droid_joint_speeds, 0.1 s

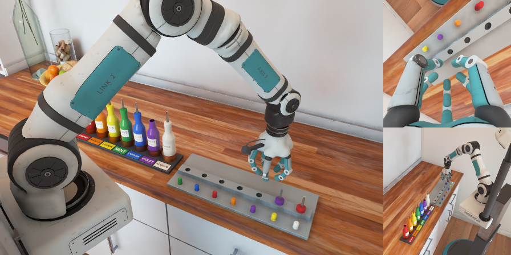R joints 17 41 96 1 43 -37, 600 -168 135, 0 1 -100, 94 33 0, 41, tips 0 -28 146, 27 -9 147, 17 23 146, -17 23 146, -27 -9 147. Torso joints 861. Base. Camera -40 -514 774, 56 60 -57, 73 -69 -1

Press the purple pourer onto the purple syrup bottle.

[0.20, 0.32, -0.34, 0.00, 0.02, -0.20, 0.74, 0.000, 0.000, 0.000, 0.000, 0.000, 0.000, 0.000, 0.000, 0.000, 0.000, 0.000, 0.000, 0.000, 0.000, 0.000, 0.000, 0.000, 0.000, 0.00]
